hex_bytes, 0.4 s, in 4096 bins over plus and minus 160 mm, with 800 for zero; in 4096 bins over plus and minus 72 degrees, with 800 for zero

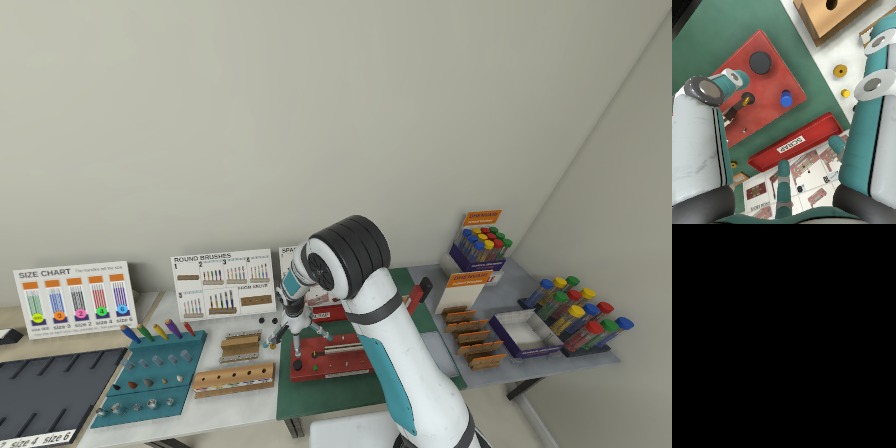R -135 814 424, 0 100 0, -11 0 99, 126, tips 0 -72 147, 113 -37 129, 41 57 147, -42 57 147, -113 -37 129. Base. Camera 956, 0 60 80, 100 0 0

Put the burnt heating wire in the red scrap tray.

58F76382B80080080063780087E80180080080079376E7FF86576D7FF800800800800800800
